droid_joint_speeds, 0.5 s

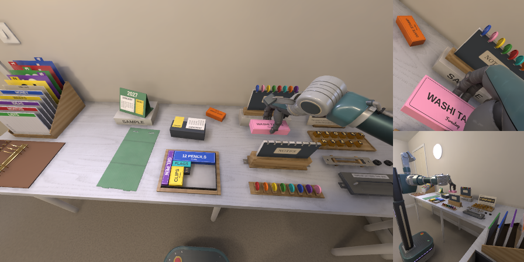R joints 89 71 -85 116 64 -68 49, 536 -257 197, -1 0 -100, 100 0 -1, 47, tips 15 15 124, 23 77 125, 6 77 125, -10 43 56, -22 42 51. Torso joints 634. Base. Camera 131 -1 594, 67 4 -74, 5 -100 0

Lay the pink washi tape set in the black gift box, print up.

[0.06, -0.02, 0.05, 0.04, 0.06, -0.10, 0.01, 0.67, 0.000, 0.000, 0.000, 0.000, 0.000, 0.000, 0.000, 0.000, 0.000, 0.000, 0.000, 0.000, 0.000, 0.000, 0.000, 0.000, 0.000, 0.001, 0.000]
